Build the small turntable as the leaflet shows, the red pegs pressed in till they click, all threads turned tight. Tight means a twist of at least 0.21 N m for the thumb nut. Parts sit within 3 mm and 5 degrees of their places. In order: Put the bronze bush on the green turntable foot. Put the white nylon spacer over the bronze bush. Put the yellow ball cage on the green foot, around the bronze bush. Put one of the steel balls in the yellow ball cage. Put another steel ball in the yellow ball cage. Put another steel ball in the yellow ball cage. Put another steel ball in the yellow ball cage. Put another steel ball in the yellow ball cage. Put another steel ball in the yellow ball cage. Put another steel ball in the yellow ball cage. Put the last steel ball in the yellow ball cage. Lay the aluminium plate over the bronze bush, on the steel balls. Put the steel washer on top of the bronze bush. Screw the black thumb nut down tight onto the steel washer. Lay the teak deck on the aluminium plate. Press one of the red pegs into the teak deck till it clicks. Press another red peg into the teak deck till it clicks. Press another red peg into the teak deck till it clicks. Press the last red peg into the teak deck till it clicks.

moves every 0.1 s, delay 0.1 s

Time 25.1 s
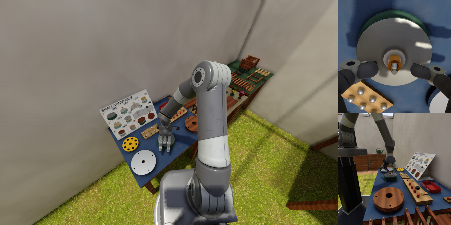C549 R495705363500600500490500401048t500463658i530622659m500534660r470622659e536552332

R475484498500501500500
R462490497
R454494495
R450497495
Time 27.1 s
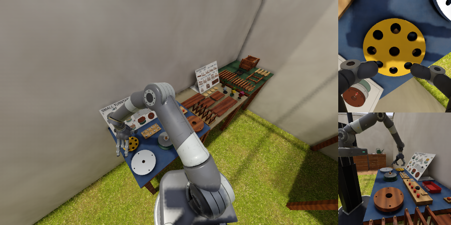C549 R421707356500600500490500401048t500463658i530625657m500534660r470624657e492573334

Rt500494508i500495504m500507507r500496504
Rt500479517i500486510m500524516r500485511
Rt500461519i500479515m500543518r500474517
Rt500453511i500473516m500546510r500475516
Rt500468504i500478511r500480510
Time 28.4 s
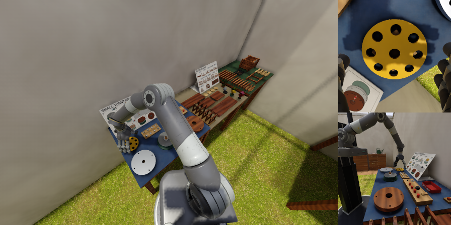C549 R420710356500600500490500401148t500413676i530585679m500584678r470585678e491575335

R501520499t500501500i500499500m500499500r500498500
R500514500t500505501i500497500m500496500r500495500
R500507500t500504501i500498500m500497500r500497500
Rr500498500
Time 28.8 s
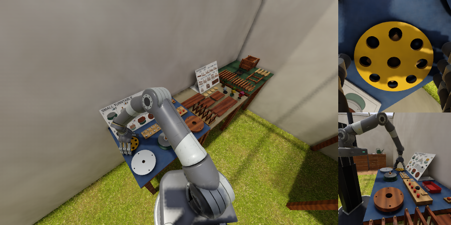C549 R421719355500600500490500401145t500415677i530583679m500583679r470583678e488580336

Rt500498499i500501500m500502500r500502500
Ri500501499
Rt500501498i500498499m500497499r500496499
Rt500504499i500497500r500496500
Ri500496500m500496500r500496500
Rt500504500i500495500m500495500r500495500
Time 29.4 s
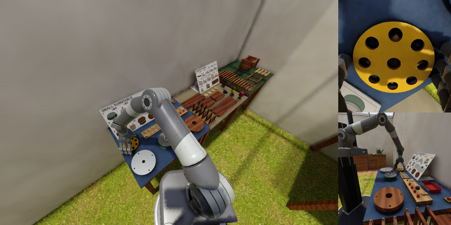C549 R421719355500600500490500401136t500419676i530580678m500579678r470579678e488581336

Rm500495500
Rt500502500i500496500m500495500r500495500
Rt500502500i500496500m500495500r500495500
Rt500503500i500496500m500499500r500495500
Rt500498500i500496500r500495500
Ri500496500m500501500r500495500
Ri500496500r500495500
Ri500495500r500495500
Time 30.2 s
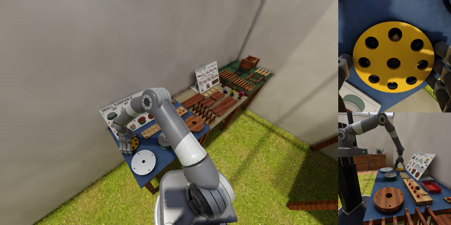C549 R421719355500600500490500401132t500419676i530571678m500575678r470568678e488581336

Ri500495500r500495500
Ri500495500r500499500
Ri500495500
Ri500495500r500501500
Rt500509500i500499500m500497500r500497500
Rt500513502i500498501m500495501r500495501
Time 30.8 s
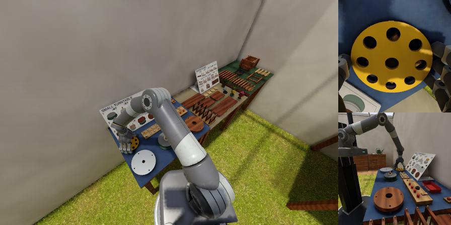C549 R421719355500600500490500401133t500418676i530565678m500575678r470565678e488581336

R500499500t500516502i500496501m500494501r500493501
R500494500t500513502i500492501
R501488500t500513502i500490500m500494501r500491500
R504482500r500490500
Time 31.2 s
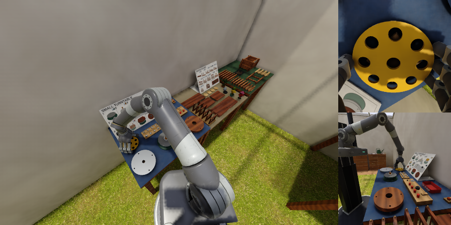C549 R421718355500600500490500401127t500422676i530566678m500573678r470566678e489580336

R508477501
R515473502
R523472502
R532472503
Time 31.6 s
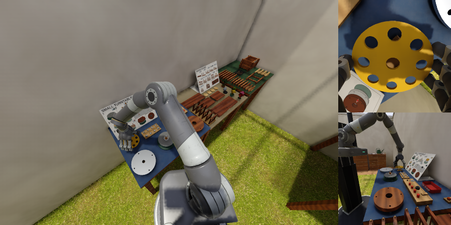C549 R426707356500600500490500401127t500421676i530565678m500572678r470564678e494572335

R537472503
R542474504
R544477504
R545480505
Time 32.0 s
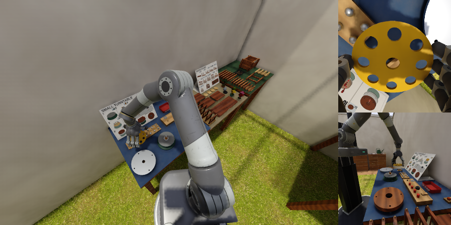C549 R442695358499600500490500401127t500421676i530565678m500572678r470564678e507559332

R547482505
R548485504
R548488505
R548492505
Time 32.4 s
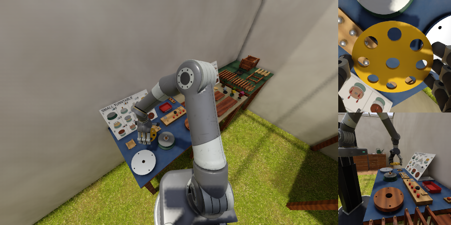C549 R463688360499600500490500401127t500421676i530565678m500572678r470564678e522549327

R548495505
R548501505
R545507504
R537514504
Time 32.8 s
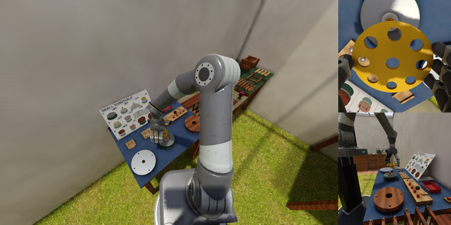C549 R484687362499600500490500401127t500421676i530565678m500572678r470564678e535543323

R528520503
R518524501
R509525501
R503522500
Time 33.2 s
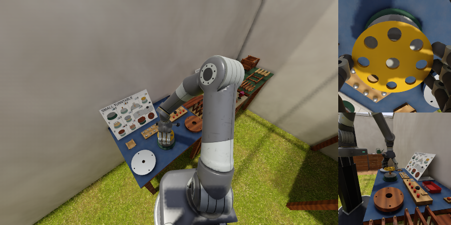C549 R495696363499600499490499401127t500421676i530565678m500572678r470564678e540546326

R500516500
R500508500
R500502500
hold
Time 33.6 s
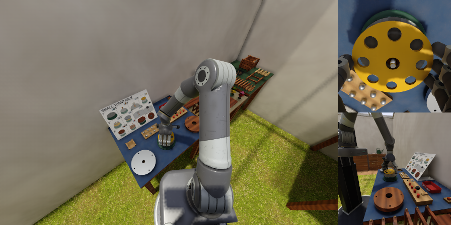C549 R495702363500600500490500401127t500421676i530565678m500572678r470564678e538550330

hold
R498500500500500496500
R497501500500500493500
R496503499500500493500
R498503499500499494500
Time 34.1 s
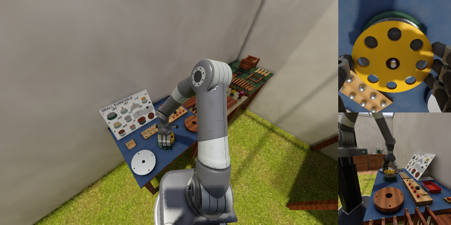C549 R495703363505600500490500401127t500421676i530565678m500572678r470564678e534550330

R500502500
R501502500500500499500
hold
R502500500
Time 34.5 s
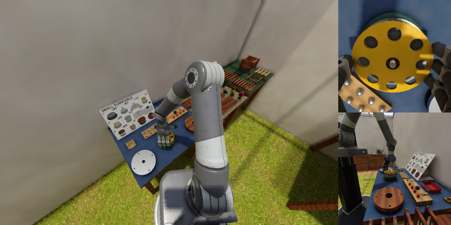C549 R495704363510599499490500400127t500421676i530565678m500572678r470564678e530552331

R503500500
hold
R502501499500500503500
R502501499500500506500
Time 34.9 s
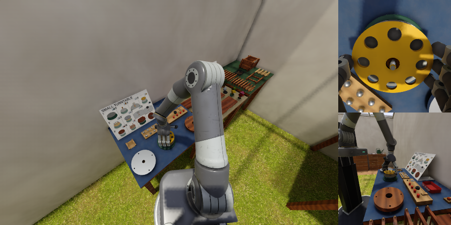C549 R495704363510599499490500400127t500421676i530565678m500572678r470564678e530551331

R501501500500500507500
R500500500501500506500
R499500500
Rt500515502i500493501m500496501r500492501
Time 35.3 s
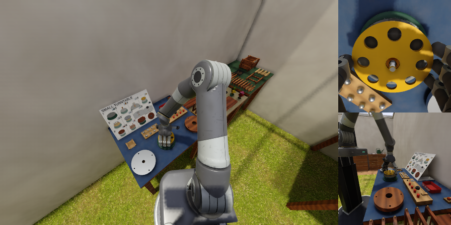C549 R495705362501600500490500400127t500421676i530565678m500572678r470564678e535551331

R500500501500500501500
hold
hold
R499502499
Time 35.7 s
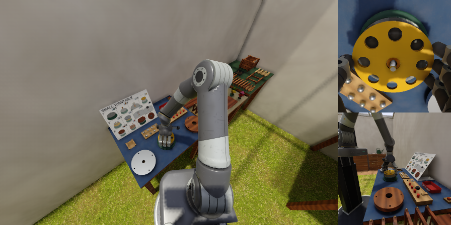C549 R495705363500600500490500400127t500422676i530566678m500573678r470565678e536551331

R499505500
R500507500
R501507500
R500506500
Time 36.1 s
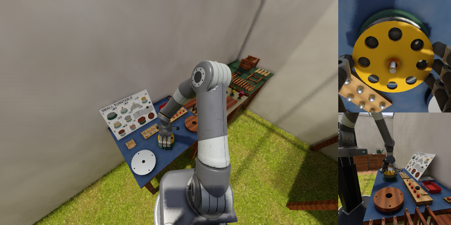C549 R495707363500600500490500400127t500422676i530566678m500573678r470565678e535552332

R499505500t500513502i500491501
hold
hold
hold
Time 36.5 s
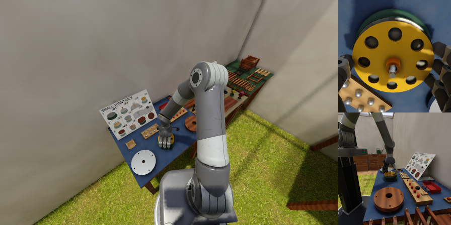C549 R495709363500600500490500400127t500422676i530566678m500573678r470565678e534554334

Rt500512502i500495501m500496500r500495501
Rt500505503i500506500m500502501r500506500
Rt500494502i500535494m500508501r500536494
Rt500487500i500550485m500510501r500550485
Rt500486499i500543483m500513500r500544483
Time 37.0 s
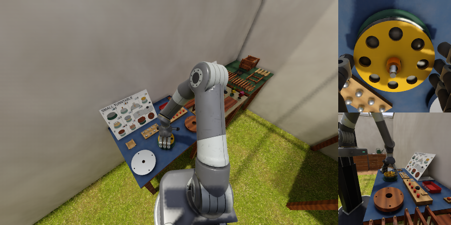C549 R495709363500600500490500400135t500420677i530587677m500578679r470586677e534554334

Rt500491499i500524486m500510499r500526485
Ri500512490r500513490
Rt500498500
hold
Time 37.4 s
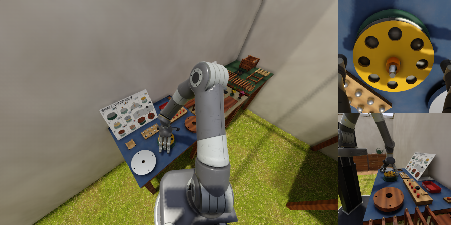C549 R495709363500600500490500400152t500408676i530622660m500590678r470623659e534554334

R501496500t500508500m500492500
R501488500t500512500m500488500
R496482501m500489499
R488482504499500500500t500508498m500490499
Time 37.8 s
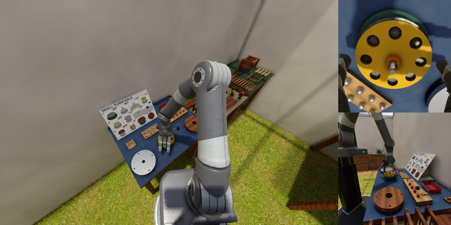C549 R495705363500600501490501400140t500417677i530624657m500580679r470621660e535552332

R481486508t500507499m500489500
R474492511498501500500t500507499m500488500
R470496511498500500500t500507500m500488500
R470498512498500500500t500508500m500488500
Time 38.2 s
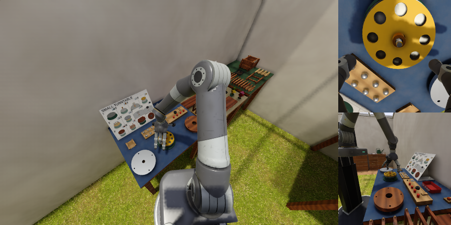C549 R486700366500600498490498401119t500425676i530624657m500567678r470621660e535552332

R470500512t500508500m500488500
R470501512498500501500t500508500m500488500
R470502512t500509500m500488499
R470504512499500500500t500509500m500488494
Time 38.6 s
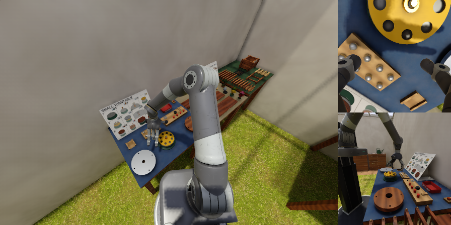C549 R472700372499600495490495401096t500433676i530624657m500552678r470621660e529558337

R470506511498500500500t500510500m500488488
R471507511t500510500m500487484
R472509512499500501500t500510500m500489488
R472511511499500501500t500510499m500490494
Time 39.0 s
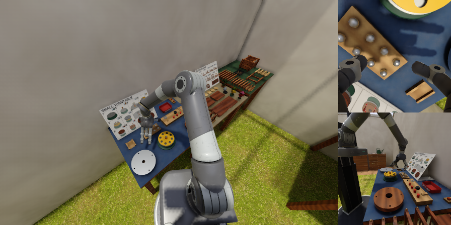C549 R458703377499600492490492401065t500445676i530624657m500534662r470621660e520568343

R473515510499500500500t500511492m500497498
R476519510499500500500t500512487m500495499
R482520508499500501500t500512484
R489520504t500512488
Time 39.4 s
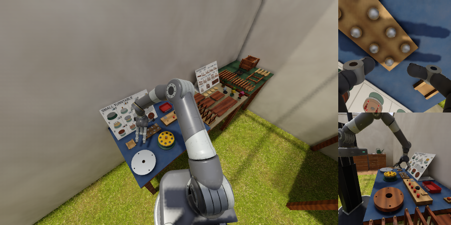C549 R448710381500599490490490401047t500458667i530624657m500528660r470621660e513577346

R495515501t500509493m500499500
R498507500t500507498
R500501501t500494505m500498499
Rt500496504i500496504m500495498r500501499
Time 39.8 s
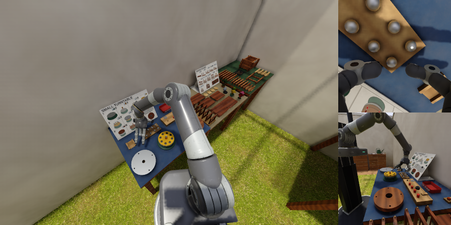C549 R446715382499599490490490401034t500469657i530624657m500527660r470621660e510583348

Rt500501499i500501500m500500501r500504497
Rt500503497i500501500m500503501
Rt500506496i500499501m500500499r500501499
R500501500t500504499i500500499m500498500r500502498
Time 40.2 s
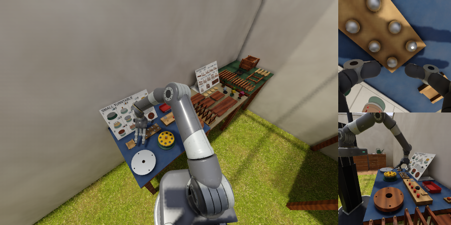C549 R446715382499599490490490401035t500467658i530624658m500526660r470623658e510583348

R499506501t500506500
R497511502t500500501m500500501
R497512502t500502500i500502499m500497499r500498502
R499510501t500502500i500505496m500499500r500501500
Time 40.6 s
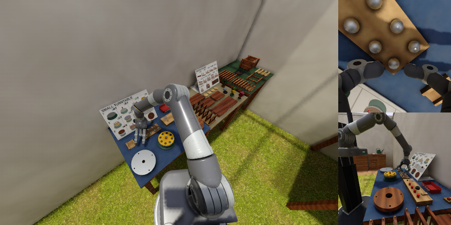C549 R445719382499599490490490401029t500471658i530620661m500524660r470624657e509586349

R500506500t500501499i500504496m500497499r500499500
Rt500504498i500499501m500494498r500497502
Rt500502500i500501499m500501501r500502498
hold
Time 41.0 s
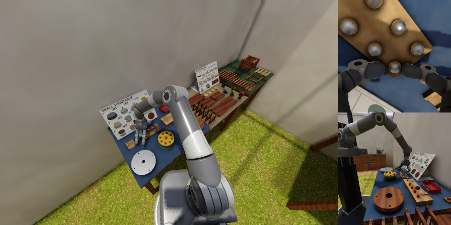C549 R445721383499599490490490401023t500474657i530623658m500520658r470619662e509587349

Rt500503501m500498502r500506494
Rt500504500
Rt500505500m500495500
Rt500505500m500494500
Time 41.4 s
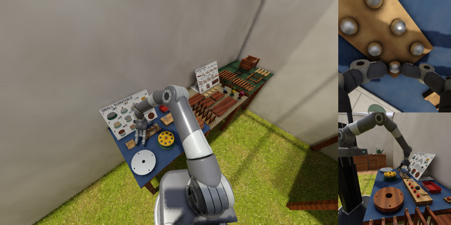C549 R445721382499599490490490401019t500477658i530622660m500519661r470620661e509587349

Rm500499499
Rt500503500
Rt500499500m500497499
Rt500501498i500501499m500493497r500503497
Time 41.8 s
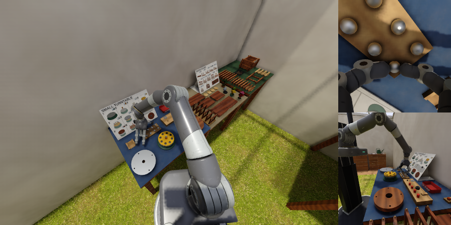C549 R445721383499600490490490401014t500480658i530622660m500518660r470619662e509587349

Rt500503497i500496503m500489495r500499501
Rt500505497i500493506r500495504
R500499500i500492506r500494505
R501492500t500505498i500494504m500491497r500493505
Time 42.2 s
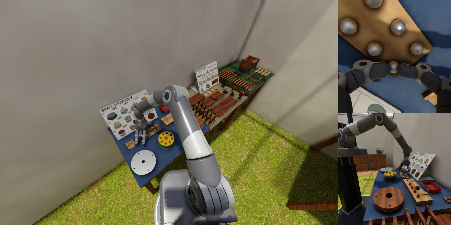C549 R445721382499599490490490401011t500480657i530615665m500515659r470615665e509587349

R503484499i500495503
R511476495t500506497i500494504r500497502
R522472489501500500500i500493504r500496502
R532470485503500500500
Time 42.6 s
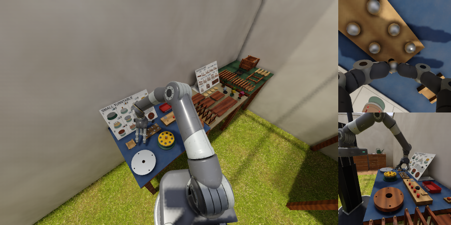C549 R450711380499600491490491401011t500480658i530606671m500514660r470608670e514577346

R539472481503500499500i500496502r500496502
R543476479502500499500i500495502r500494503
R544481479502501499500i500495502r500494503
R545488479502501499500i500495502r500494503
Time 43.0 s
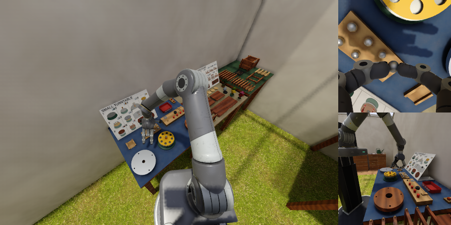C549 R466701373499600496490496401011t500480658i530600674m500514660r470603673e523563340

R543497479502500499500i500495502r500495503
R533511484502500499500r500495502
R521521490
R511522496
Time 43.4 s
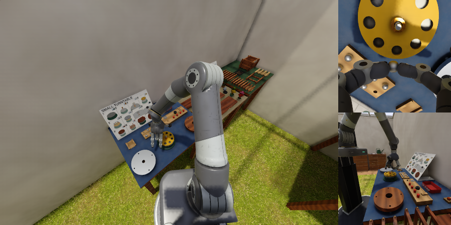C549 R482703365500600500489500401011t500480658i530595676m500514660r470596676e530553333

R504517499500500500500
R500508499
hold
R500500500
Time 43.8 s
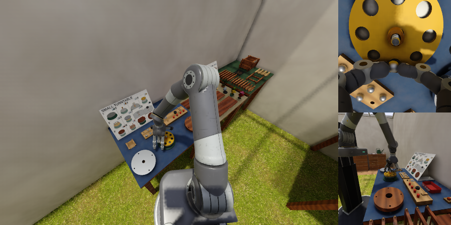C549 R483709364500600500489500401011t500480658i530595676m500514660r470595676e529556336

hold
Rt500505498m500493497
Rt500502499m500498499
Rt500499500m500501500
Rt500498500m500502500
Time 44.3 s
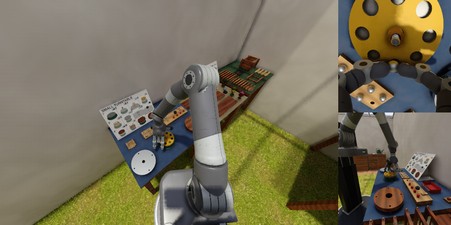C549 R484709364500600500489500401011t500480658i530595676m500514660r470595676e529556336

Rt500496500m500504500
Rt500490500i500512494m500511500r500512494
R500499500t500493500i500517491m500510500r500520489
R500492501t500495500i500517490m500508500r500520488
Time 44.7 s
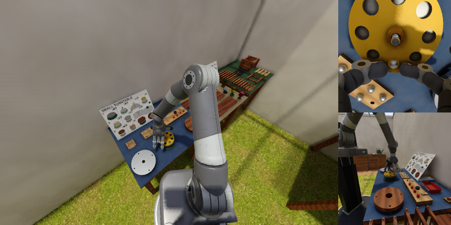C549 R484709364500600500489500401019t500476658i530597675m500519660r470597675e529556336

R498486503i500516489r500516489
R492487511499498500500i500513490r500511491
R485493520498497500500i500510492r500508494
R479500530497496500500i500506495
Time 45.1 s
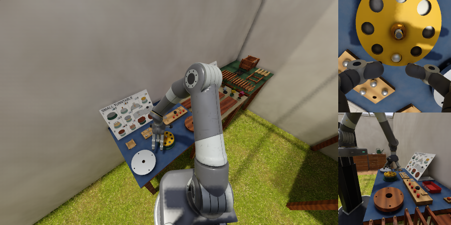C549 R482704367500600500491500400032t500471658i530618662m500527660r470620661e530555335

R474504536497494500500i500504497
R473509539497494500500r500501499
R472512539497494500500r500501499
R474515535497494500500
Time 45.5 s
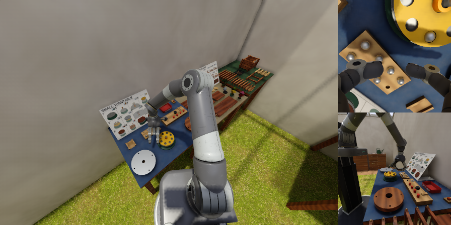C549 R472706381500600494498494400032t500471658i530625657m500527660r470624658e528567344

R478518530498495500500
R485518521499496501500
R492516512500498501500
R497509506500499500500
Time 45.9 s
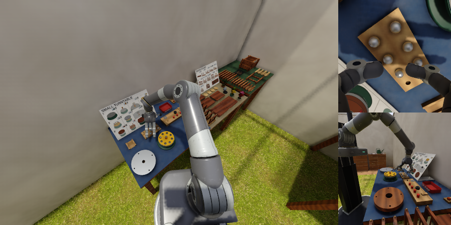C549 R462713394501599489506489401032t500471658i530625657m500527660r470624657e521583351

hold
R500500500
hold
Rt500504500m500495500
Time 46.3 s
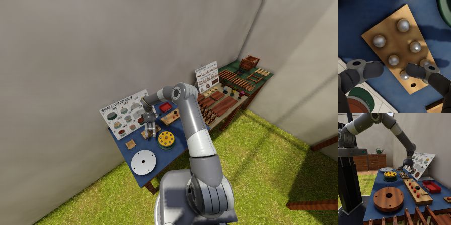C549 R461716396501599489507489401032t500471658i530625657m500527660r470624657e520586352

R500505500t500505500
R500509500m500495500
R500511500t500503500m500495500
R500509500t500503500m500495500
